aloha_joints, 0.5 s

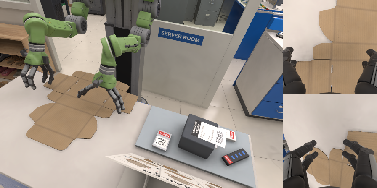R joints -7 -16 52 79 139 115 -32, 546 -150 63, 37 0 -93, -93 0 -37, 70, tips 18 -43 147, 18 43 147, -18 43 146, -18 -43 147. L joints -2 -20 54 77 150 108 -121, 538 163 41, 37 -8 -92, 0 -100 9, 126, tips 18 96 131, 18 -96 133, -18 -97 132, -18 96 133. Torso joints 748. Base. Camera 954 467 573, -70 -21 -68, -33 94 6
[-0.036, -0.356, 0.950, 1.347, 2.609, 1.886, -2.108, 1.00, 0.018, 0.096, 0.131, 0.018, -0.096, 0.133, -0.018, -0.097, 0.132, -0.018, 0.096, 0.133, -0.126, -0.280, 0.915, 1.379, 2.435, 1.999, -0.551, 0.55, 0.018, -0.043, 0.147, 0.018, 0.043, 0.147, -0.018, 0.043, 0.146, -0.018, -0.043, 0.147, 0.748, 0.000, 0.000, 0.000]

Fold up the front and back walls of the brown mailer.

[-0.201, -0.050, 0.959, 0.941, 2.374, 2.206, -2.149, 1.00, 0.018, 0.096, 0.131, 0.018, -0.096, 0.132, -0.018, -0.097, 0.132, -0.018, 0.096, 0.132, -0.259, -0.517, 0.935, 1.614, 2.383, 1.994, -0.429, 0.55, 0.018, -0.044, 0.147, 0.018, 0.044, 0.147, -0.018, 0.044, 0.147, -0.018, -0.043, 0.147, 0.748, 0.000, 0.000, 0.000]
